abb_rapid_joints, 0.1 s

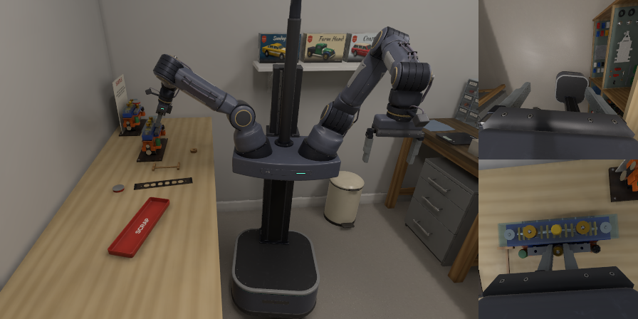R joints 74 36 -75 98 80 67 -93, -145 -643 148, 7 -37 -93, -98 -18 0, 19. L joints -7 23 0 77 -20 83 10, 494 237 321, 0 0 -100, 0 -100 0, 110. Torso joints 572. Base. Camera 1243 -130 697, -88 -6 -47, -7 100 1
T_ROB_R: MoveAbsJ [74.2,36.0,-74.8,98.0,80.1,67.1,-93.0], vmax, fine, tool0;
T_ROB_R: g_MoveTo 19.3;
T_ROB_L: MoveAbsJ [-7.4,22.6,-0.2,77.4,-19.9,83.1,10.2], vmax, fine, tool0;
T_ROB_L: g_MoveTo 110.0;
Set_torso [571.9];
Set_base [0.0,0.0,0.0];

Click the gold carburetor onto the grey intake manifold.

T_ROB_R: MoveAbsJ [74.0,36.1,-75.0,97.8,79.7,67.0,-92.6], vmax, fine, tool0;
T_ROB_R: g_MoveTo 29.3;
